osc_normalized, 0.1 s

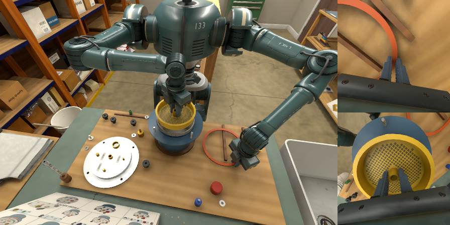R 344 4 208, 0 2 -100, 66 75 1, 23. L 433 282 26, -7 0 -100, 87 49 -6, 10. Base. Camera 774 51 676, -67 -12 -74, -16 99 -1

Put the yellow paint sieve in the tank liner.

[-0.005, -0.006, -0.007, 0.000, 0.000, 0.000, 0.69, 0.000, 0.000, 0.000, 0.000, 0.000, 0.000, 0.88, 0.000, 0.000, 0.000]
